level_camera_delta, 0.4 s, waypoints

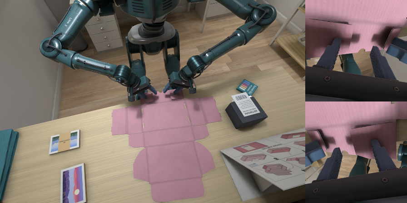R -59 657 429, 48 88 5, -87 48 -9, 55. L 50 656 442, -49 87 -5, -86 -49 -10, 55. Base. Camera 697, -6 86 50, 100 7 0

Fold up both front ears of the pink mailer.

R474437464496500524499 L534437472502500475499 B500500500
